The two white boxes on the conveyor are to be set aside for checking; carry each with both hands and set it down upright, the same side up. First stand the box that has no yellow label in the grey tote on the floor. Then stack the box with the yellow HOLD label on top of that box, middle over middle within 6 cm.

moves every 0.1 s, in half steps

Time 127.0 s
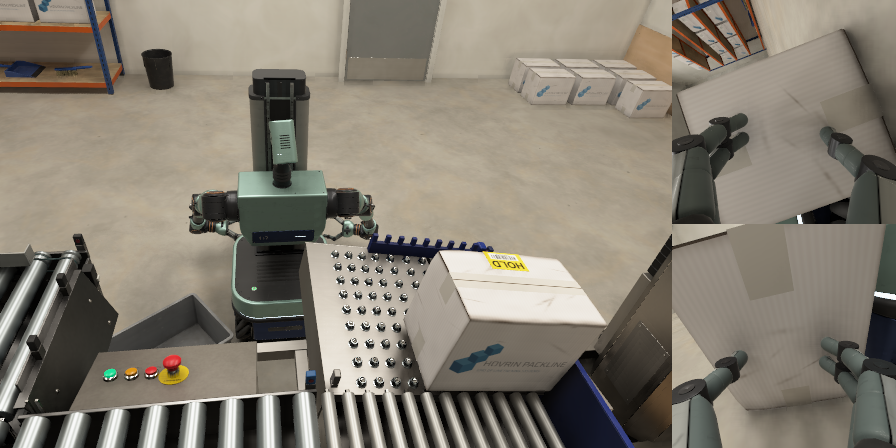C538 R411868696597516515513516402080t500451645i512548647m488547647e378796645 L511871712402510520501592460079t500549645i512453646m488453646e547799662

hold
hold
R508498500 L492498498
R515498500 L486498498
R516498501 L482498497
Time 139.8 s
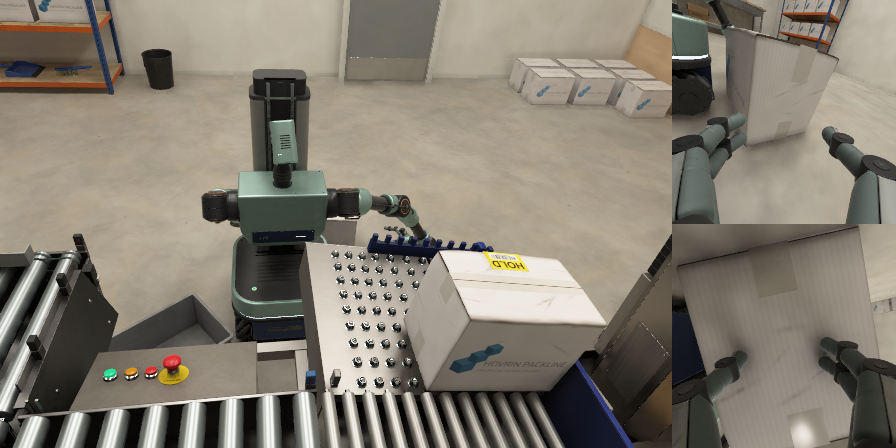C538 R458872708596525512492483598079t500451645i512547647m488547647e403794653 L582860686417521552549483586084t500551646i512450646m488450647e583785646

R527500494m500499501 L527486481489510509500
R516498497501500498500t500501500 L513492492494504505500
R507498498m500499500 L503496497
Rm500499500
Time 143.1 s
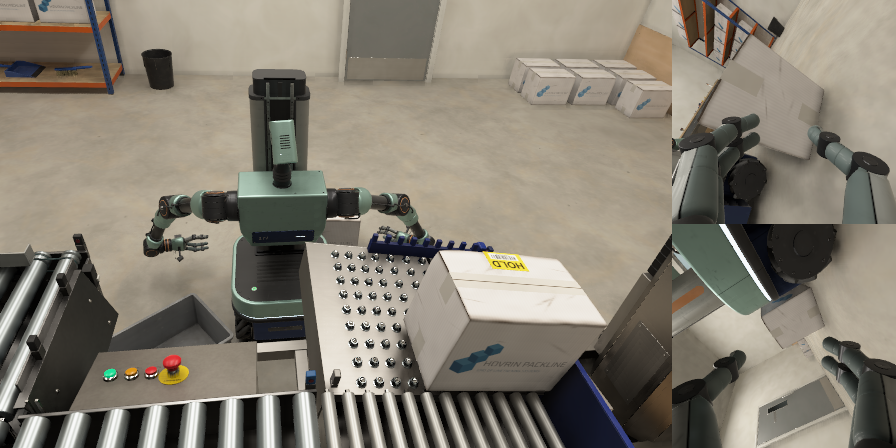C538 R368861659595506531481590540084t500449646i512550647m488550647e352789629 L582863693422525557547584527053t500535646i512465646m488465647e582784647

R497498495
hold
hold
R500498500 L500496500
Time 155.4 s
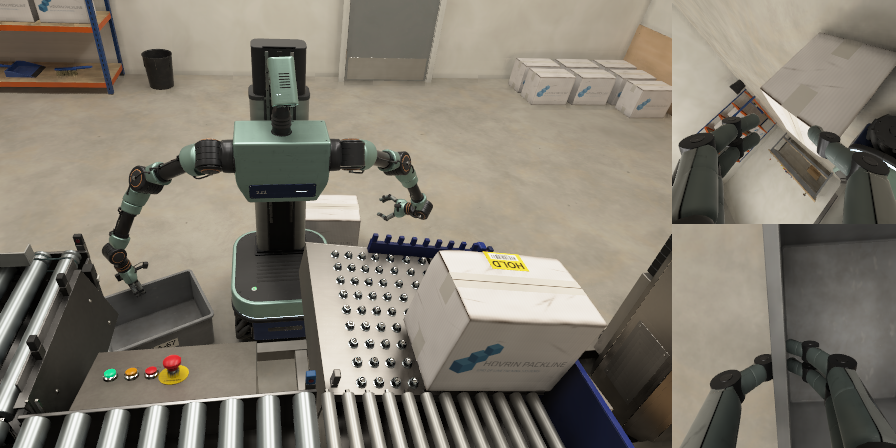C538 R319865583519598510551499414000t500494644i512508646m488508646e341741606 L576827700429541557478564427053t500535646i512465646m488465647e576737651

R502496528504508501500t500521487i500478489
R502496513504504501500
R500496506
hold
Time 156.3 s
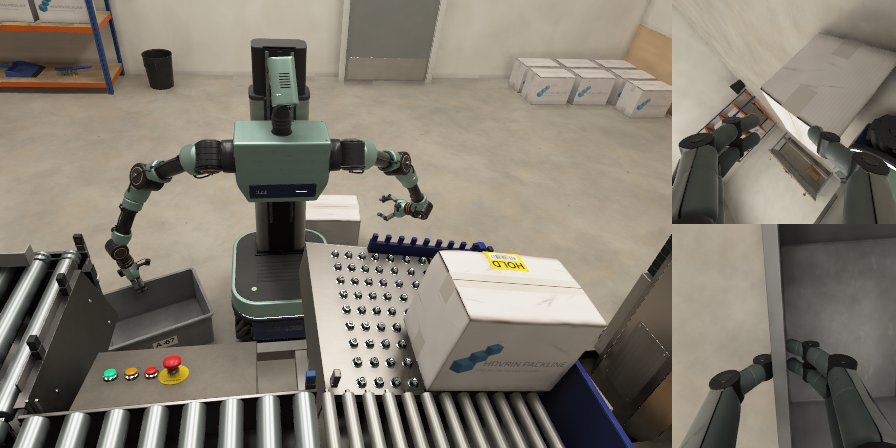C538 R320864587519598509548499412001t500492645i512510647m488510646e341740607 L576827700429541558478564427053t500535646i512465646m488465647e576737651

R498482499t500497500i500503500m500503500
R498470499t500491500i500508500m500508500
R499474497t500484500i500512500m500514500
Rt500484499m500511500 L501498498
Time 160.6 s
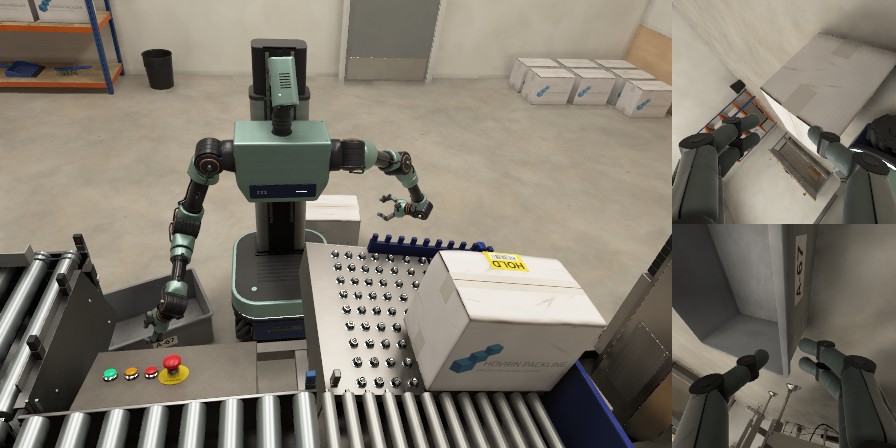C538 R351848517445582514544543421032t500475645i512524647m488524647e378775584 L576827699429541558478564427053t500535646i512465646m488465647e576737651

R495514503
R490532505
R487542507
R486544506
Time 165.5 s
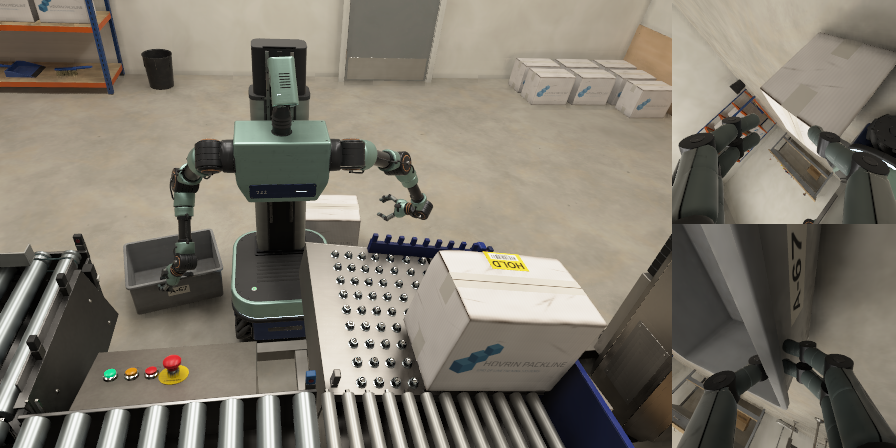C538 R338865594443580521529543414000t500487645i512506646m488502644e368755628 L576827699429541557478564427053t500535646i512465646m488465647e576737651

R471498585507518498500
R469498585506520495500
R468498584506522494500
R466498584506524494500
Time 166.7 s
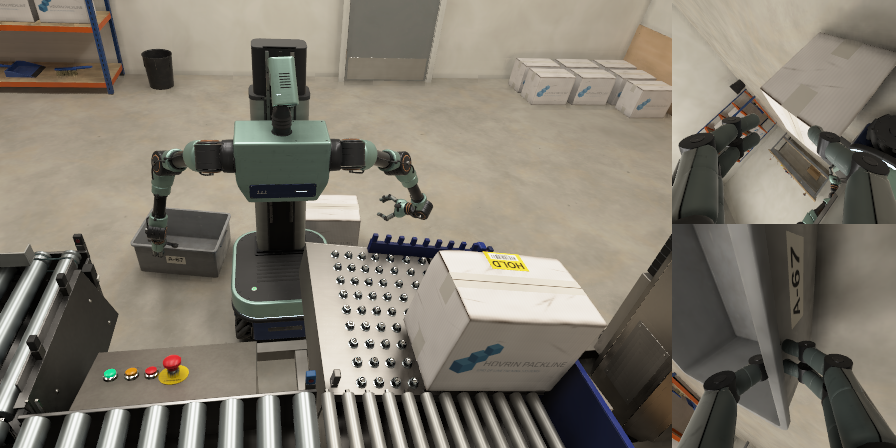C538 R321865648480587546489544411000t500488645i512505646m488503644e353738630 L576827699429541558478564427053t500535646i512465646m488465647e576737651

R498498587503528484500
R509498586502526482500
R520498584500524481500
R526498584500522481500
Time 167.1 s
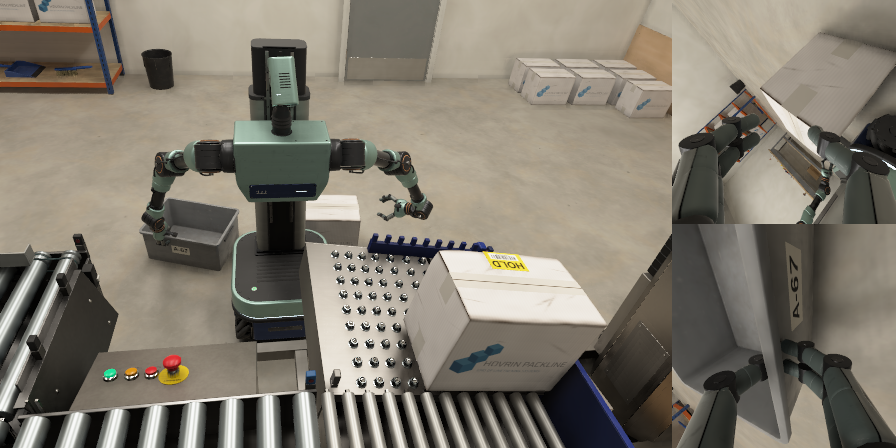C538 R323865666499589546478545413000t500487645i512504646m488503644e355740631 L576827699429541557478564427053t500535646i512465646m488465647e576737651

R532498566500516481500
R532498552501512484500
R529498536502508488500
R521498521503506490500
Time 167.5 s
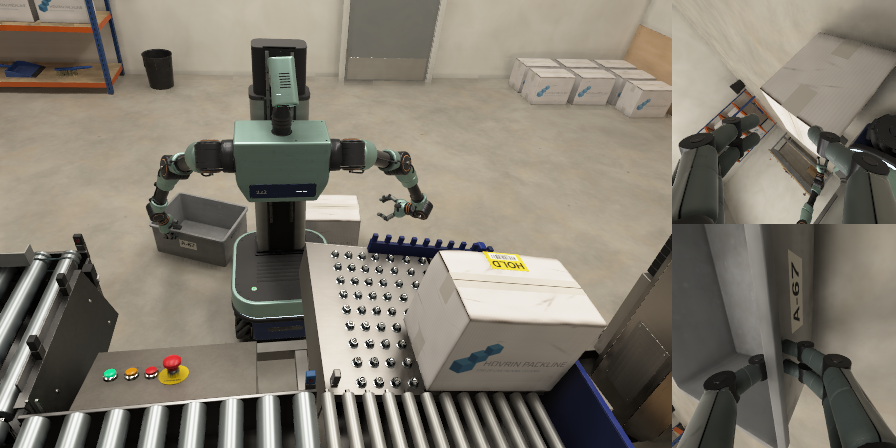C538 R329864676509589544475545414000t500487645i512504646m488503644e359744632 L576827699429541557478564427053t500535646i512465646m488465647e576737651

R512498510
hold
hold
R508498507502502494500
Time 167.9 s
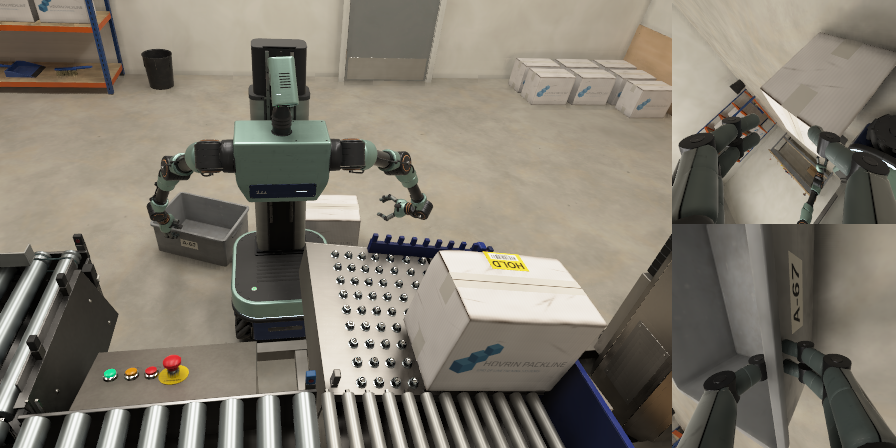C538 R330864677511589544475545414000t500487645i512504646m488503644e360744632 L576827699429541557478564427053t500535646i512465646m488465647e576736651

R516498515503504490500
R533498527502504486500
R544498533501504484500t500525486i500482490m500483492
R556498536500504481500
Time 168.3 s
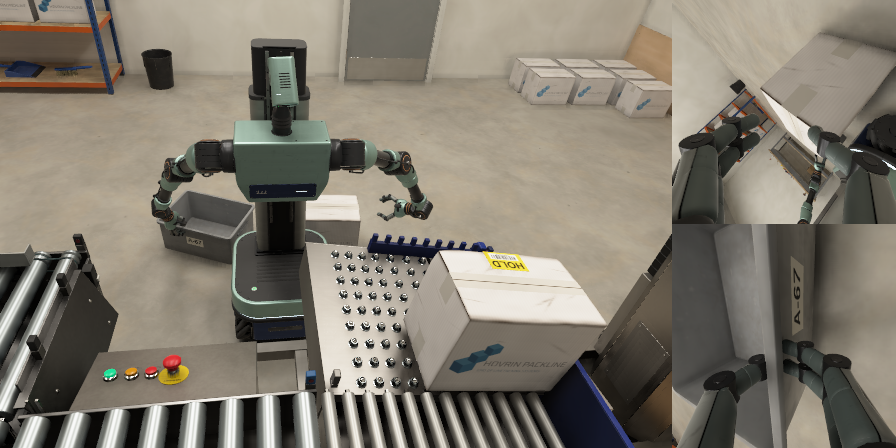C538 R337864683518589542477545414000t500487645i512504646m488504644e362747632 L576827699429541557478564427053t500535646i512465646m488465647e576737651

R559498531500502481500
R562498523500500479500
R563498520500498479500
R565500512501498477500
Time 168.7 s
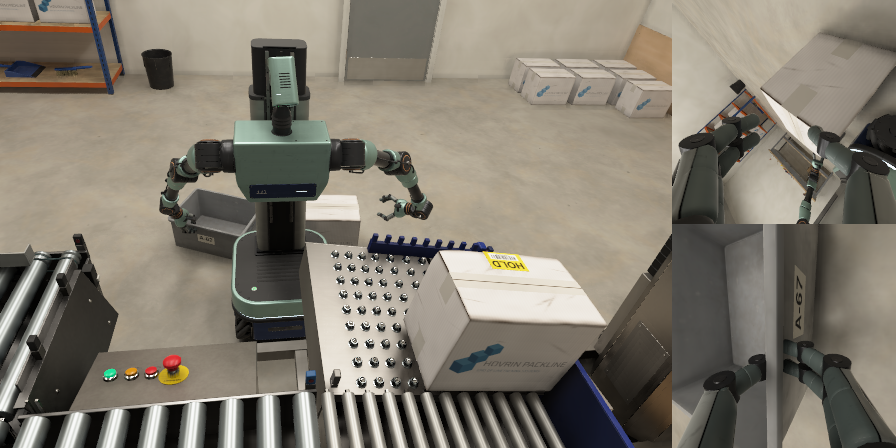C538 R350864688528587540483545412000t500487645i512504646m488504644e366748634 L576827699429541557478564427053t500535646i512465646m488465647e576737651

R565500506503496478500
R563498499503496478500
R569500494503496476500
R564500489503496476500
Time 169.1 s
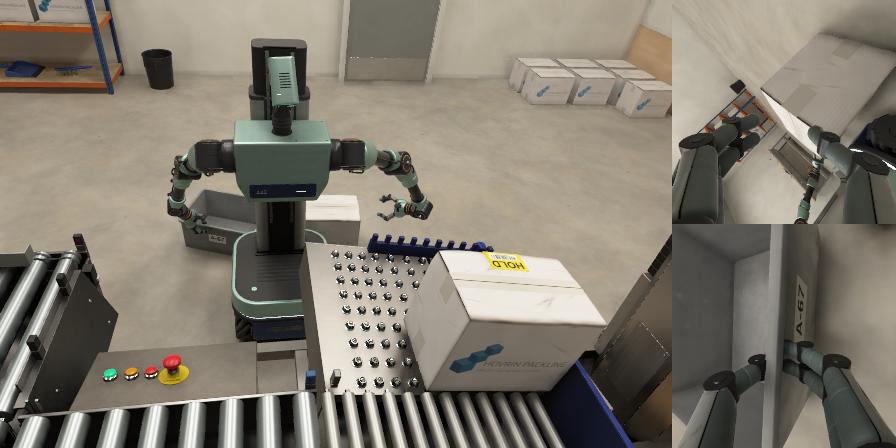C538 R363864688538583540492546411000t500487645i512503645m488504644e369747638 L576827699429541557478564427053t500535646i512465646m488465647e576737651

R564500482503496476500
R562500475504496474500i500484491
R560500470506496475500
R555500465506494475500
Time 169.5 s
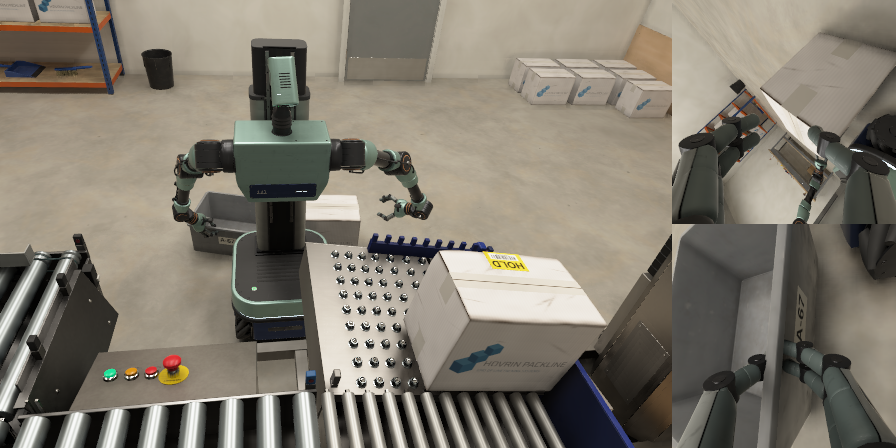C538 R376864683549577541502546411000t500486645i512503645m488505644e371746640 L576827699429541557478564427053t500535646i512465646m488465647e576737651

R554500462506492475500
R550502455508490473500i500486493m500481491
R546502452510490474500
R537502455509492478500m500480489
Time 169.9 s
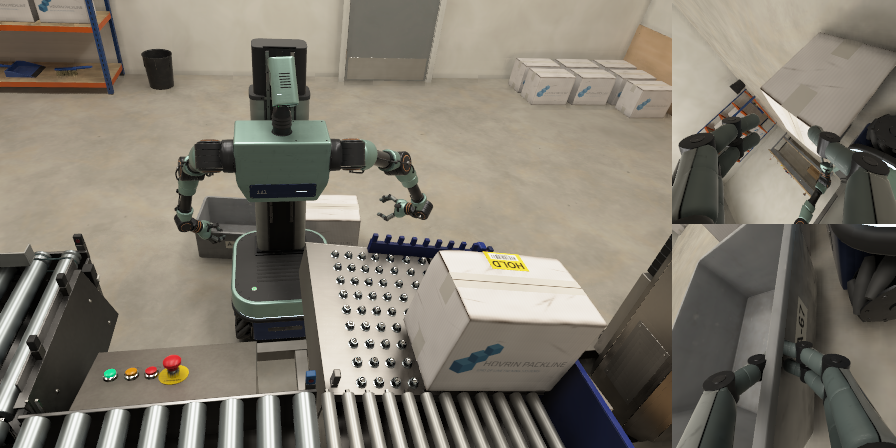C538 R386864674558568546515546413000t500486645i512502645m488506645e372748639 L576827699429541557478564427053t500535646i512465646m488465647e576736651

R529502461508496480500
R520502471509496486500
R510500480507496492500i500489494m500478488
R505500489506498494500
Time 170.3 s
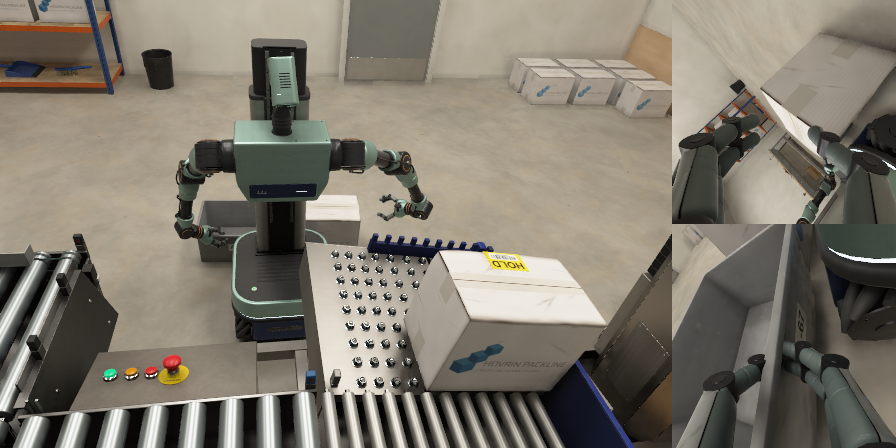C538 R390864670561562548521546414000t500486645i512501645m488506645e373751636 L576827699429541557478564427053t500535646i512465646m488465647e576737651

R502500494
hold
hold
R501500498503500499500t500514494i500495498m500488495
R500500500502500501500t500501500i500500501m500499500
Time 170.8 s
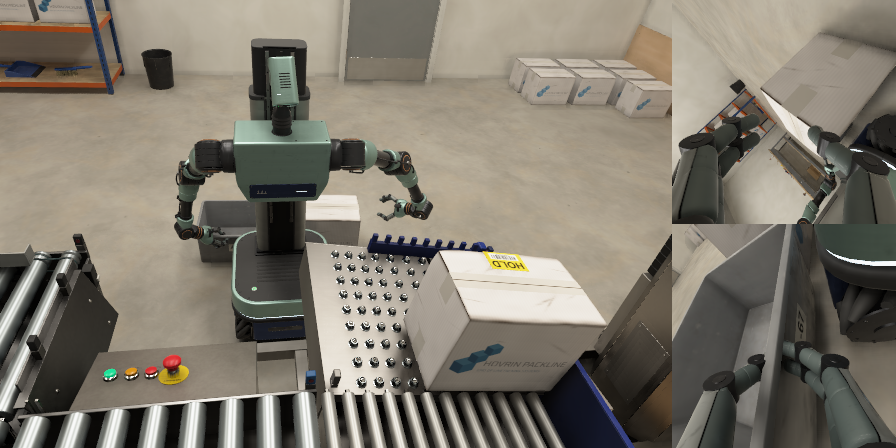C538 R390864669562562548522546414000t500486645i512501644m488506645e373751636 L576827699429541557478564427053t500535646i512465646m488465647e576736651

R500500500502500501500t500498500i500502500m500502500
R499498497t500497500i500503500m500503500
R496486492t500497499i500504499m500505500
R491472489t500493500i500514501m500509501
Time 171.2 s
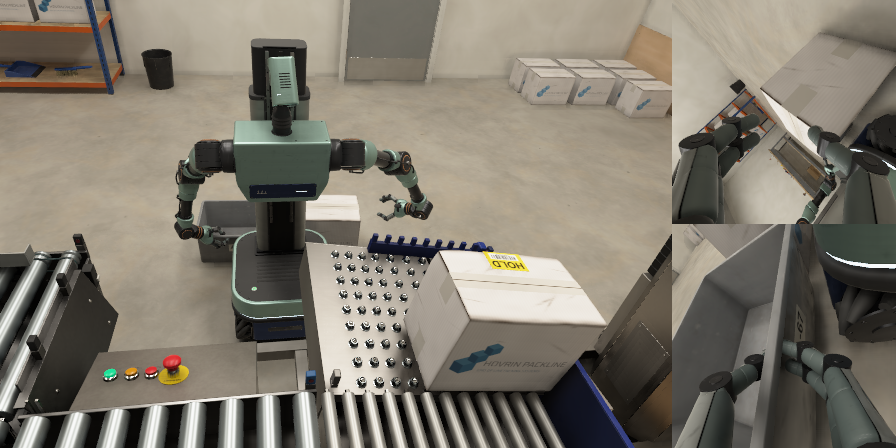C538 R390864669562562548521546414008t500482646i512505645m488509645e372750637 L576827699429541557478564427053t500535646i512465646m488465647e576737651

R492476491t500488499i500519500m500514501
Rt500489499i500520500m500512502
Rt500495500i500512501
Rt500502500i500504501m500504501
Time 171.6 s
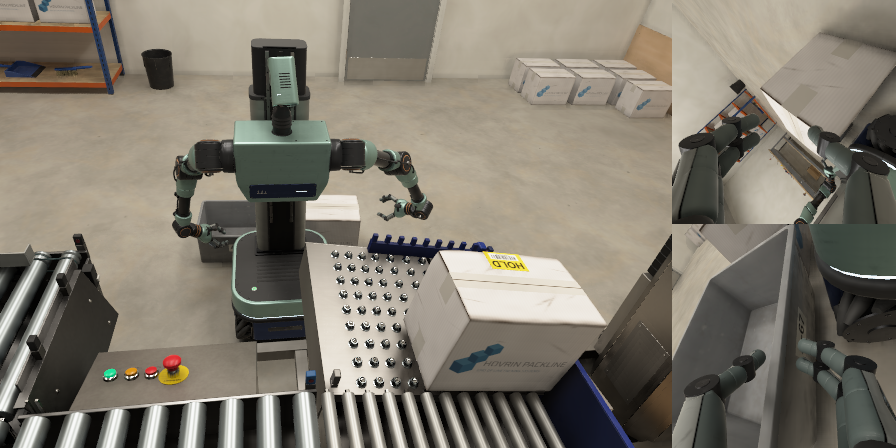C538 R389861668562562549521546414035t500471645i512525646m488522646e371747638 L576827699429541558478564427053t500535646i512465646m488465647e576736651

R499494497t500498500i500506500m500509500 Lt500504500i500496500m500496500
R494476492t500488500i500513500m500516500 Lt500513500i500488500m500488500
R488456484503502499500t500479500i500521500m500523500 Lt500513500i500487500m500487500
R480448469511510497500i500518500m500519500 L501500503498500499500
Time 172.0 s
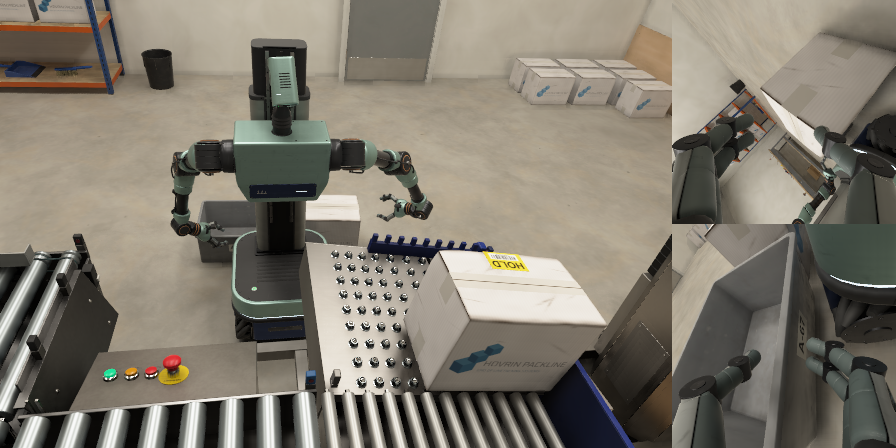C538 R388856666562561549521547414057t500462646i512536647m488536647e367742640 L576827699429541557478564427071t500545646i512457647m488457647e576737651

R469448457523520494500 L501500504497498497500
R468452456531526495500i500505500 L500500506497498497500
R470458463532526497500 L502500507497498497500
R476460476534526498500 L502502507497498497500
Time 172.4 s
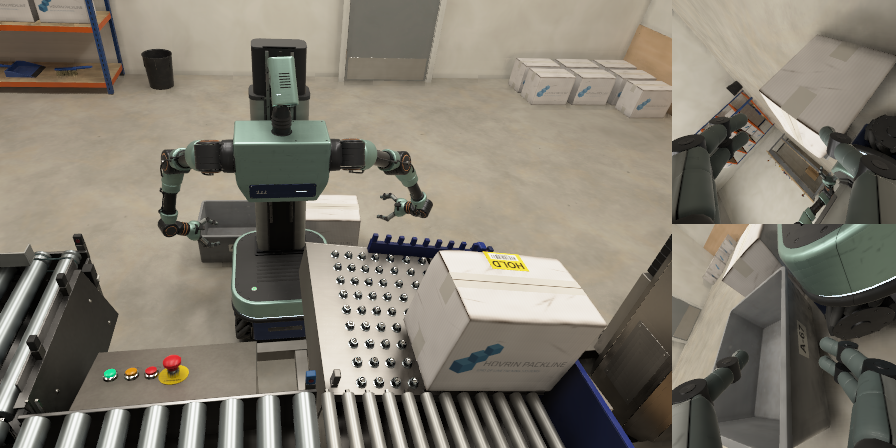C538 R382846658571550549509562422078t500452645i512547647m488547647e359739635 L577827701429544556480563425079t500548646i512452647m488453647e576736652

R482462484535526501500 L502502507497498497500
R487466494535524502500 L502502507497498497500
R493470502535522502500 L502502507497498497500
R495472509534522504500 L502502507
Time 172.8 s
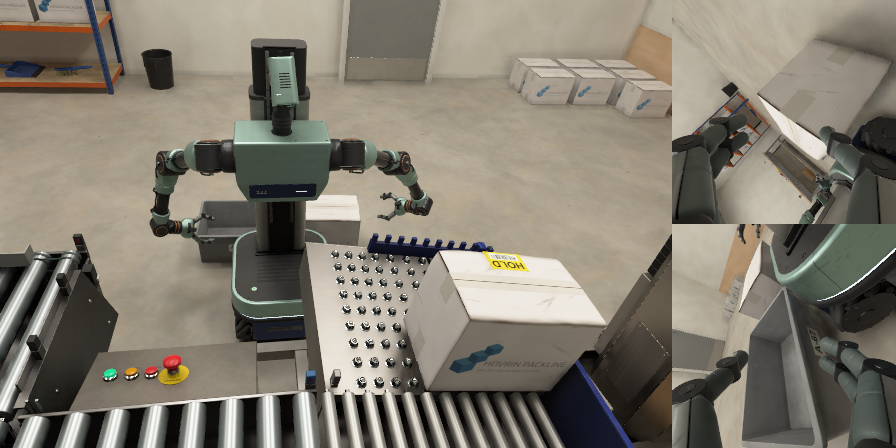C538 R379838656579539547496580441079t500452645i512547647m488547647e356739632 L577828702429547553482561423079t500548646i512452646m488452647e575737652

R498474512536520507500 L500502506499498497500
R501478517535520509500 L500500506497498497500
R504482520535520509500 L502498507497500497500
R507484525534520511500 L503500505497500497500
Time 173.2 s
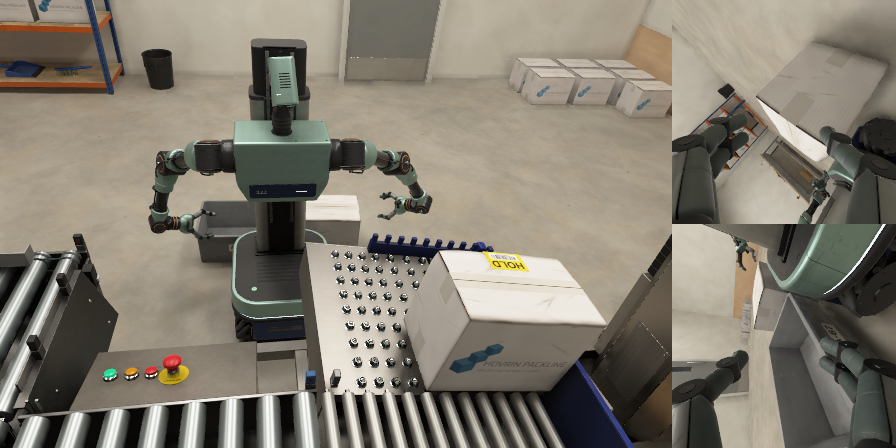C538 R379833659584532543483592465079t500452645i512547647m488547647e357740633 L577828704430549552484560422079t500548646i512452646m488452647e575737652

R509488526536520513500 L503502505
R510492528536518513500 L500500506499498497500
R511496526534518513500 L501500504499498496500
R514496528533518515500 L503500505497498495500
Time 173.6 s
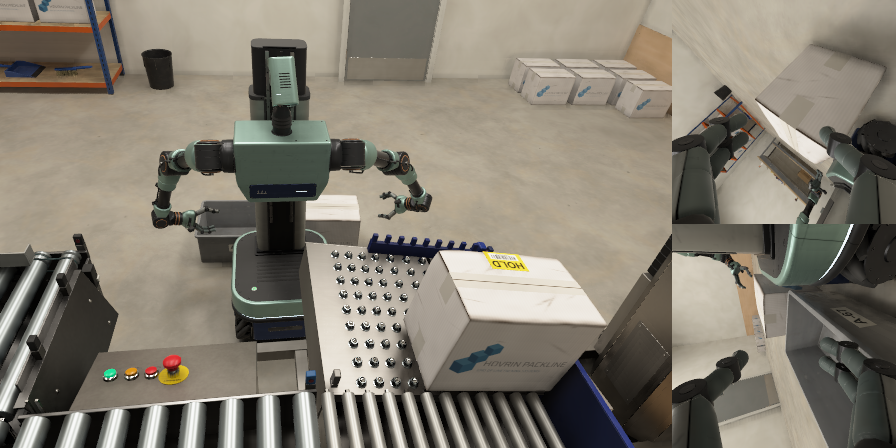C538 R382832665587530539471595492079t500452645i512547647m488547647e359740634 L578829705430551550487559421079t500548646i512452646m488452647e575737652

R518496531535518515500 L503502505
R522498532535518515500 L502502507497498497500
R524502531533518515500 L501500504
R528502532533518515500 L502498507499498497500
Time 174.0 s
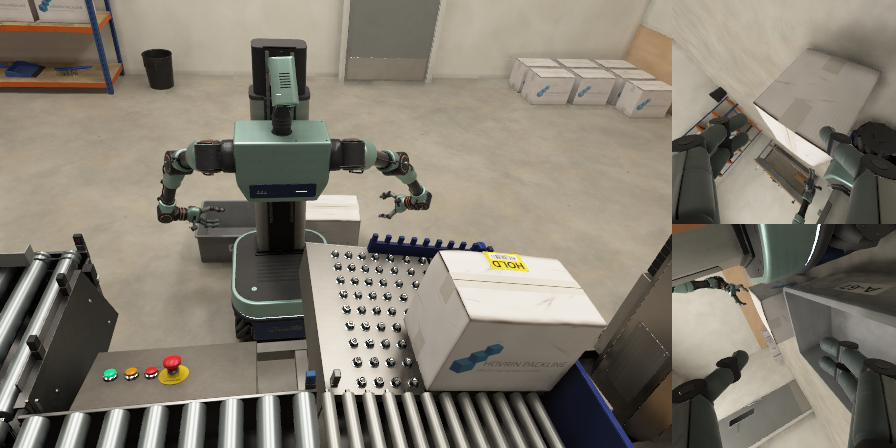C538 R386831672589530535461590521079t500452645i512547647m488547647e363741637 L578830706431554548489558419079t500548646i512452646m488452647e574738652

R532502533535520515500 L502500507499498496500
R534502532533518515500 L500502506497498495500
R534504532534518513500 L500500506
R537504530534518513500 L500500506497498495500
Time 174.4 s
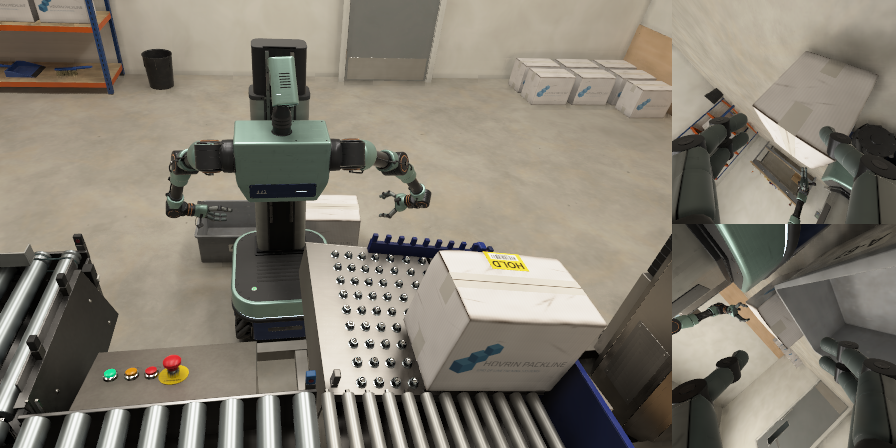C538 R393832679590531530458576548079t500452645i512547647m488547647e368743640 L578830708432556546491557418079t500548646i512452646m488452647e574738652

R539504529533518515500 L501502504497498495500
R540502531535518515500 L500500506497498495500
R543504530536520513500 L501502504
R543504530534520513500 L500500508499498496500
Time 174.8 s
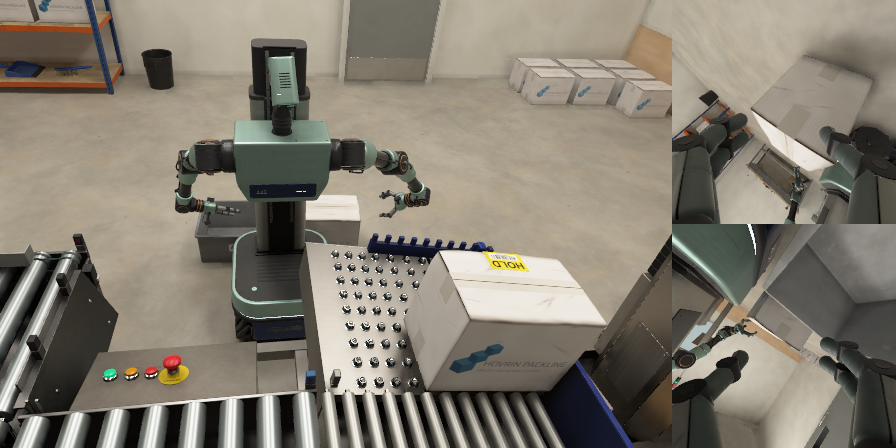C538 R402833685591533525459557572079t500452645i512547647m488547647e373744643 L579831709433560544494555417079t500548646i512452646m488452647e573738653

R545506529533518515500 L500502506497498495500
R549504530536516513500 L498500508497498495500
R554504529536516513500 L498502506497498497500
R556506530536518513500 L496502507497498497500
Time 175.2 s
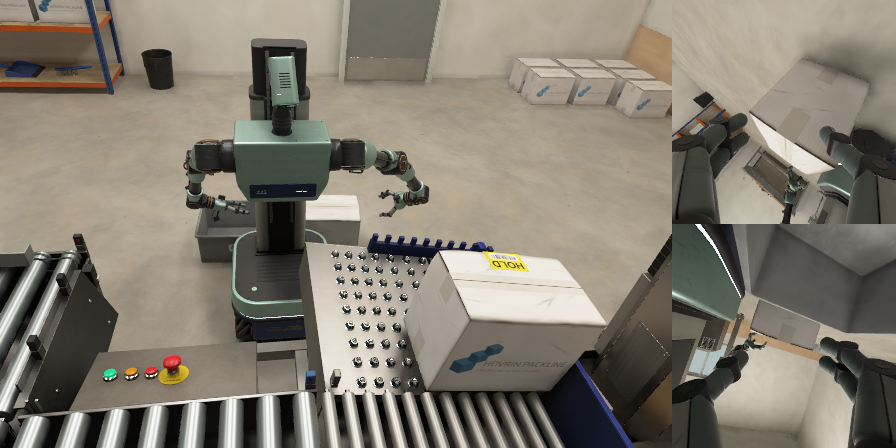C538 R413835691590536522465532588079t500452645i512547647m488547647e380744646 L579832711434562542497554416079t500548646i512452646m488452647e573738653

R560506529536518513500 L496502507497498495500
R561506527536516513500 L493502508497498495500
R564504528536514511500 L489504507497498497500
R571504528536514511500 L485504508496498499500
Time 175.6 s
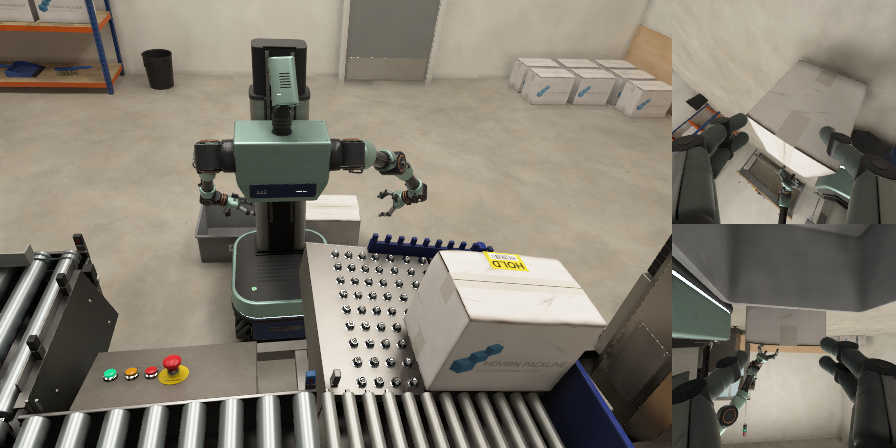C538 R426836698590539521476504597079t500452645i512547647m488547647e388745648 L577833712435565539500552414079t500548646i512452646m488452647e571739654

R575506528536514513500 L479506508494500500500
R585504531538514514500 L468508509491500501500
R590504528538512514500 L458510508490500505500
R585502522532508510500 L450512507491502510500
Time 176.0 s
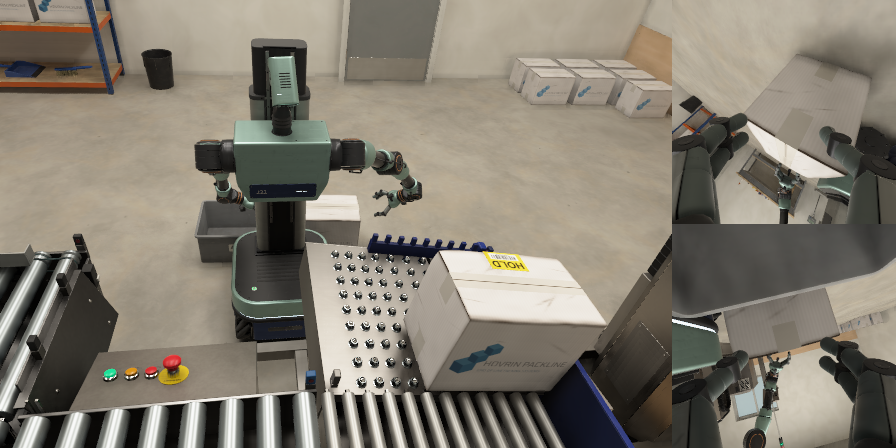C538 R444838704588542523487476596079t500452645i512547647m488547647e398745650 L571835714434566535500547412079t500548646i512452646m488452647e568740656

R575500521525504508500 L446512504491504510500
R558500514517502505500 L453508502491504508500
R541498509511502504500 L466504502494502506500
R520498504 L481502500
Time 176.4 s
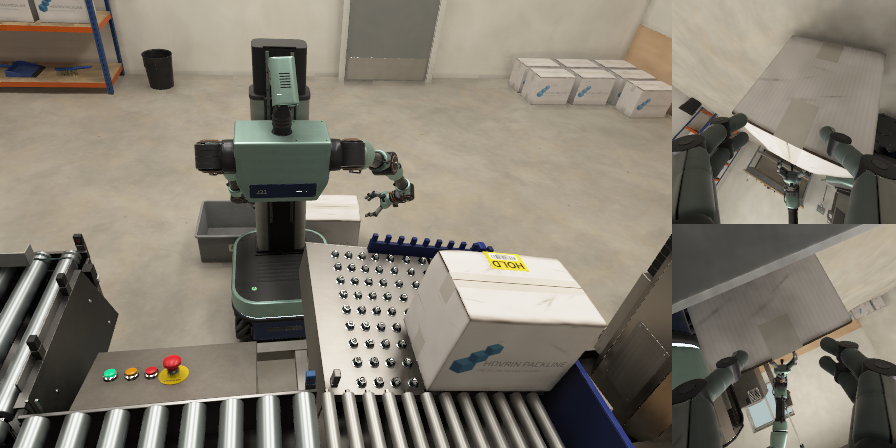C538 R457838708587542526491462592079t500452645i512547647m488547647e405746650 L561838715431564533495541409079t500548646i512452646m488452647e564742657

L492500500499500502500
L498496499
hold
hold
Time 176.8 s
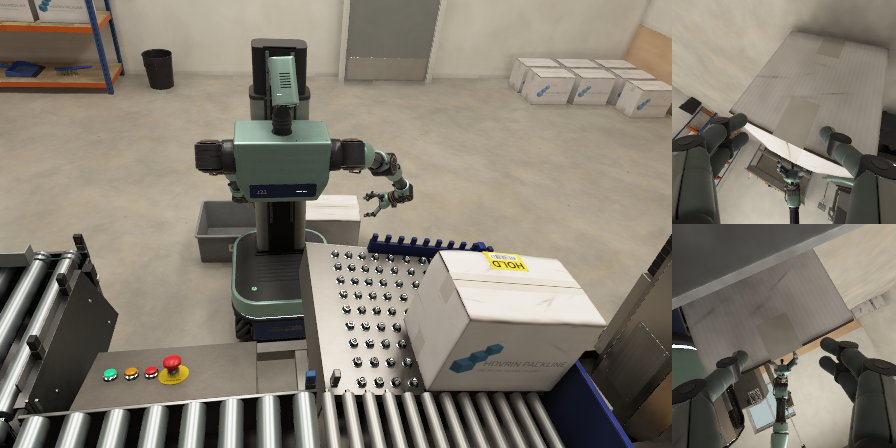C538 R458838708587542526491462592079t500452645i512547647m488547647e406746650 L560838715430564533494540409079t500548646i512452646m488452647e564742657

hold
hold
L501496498
R499496497
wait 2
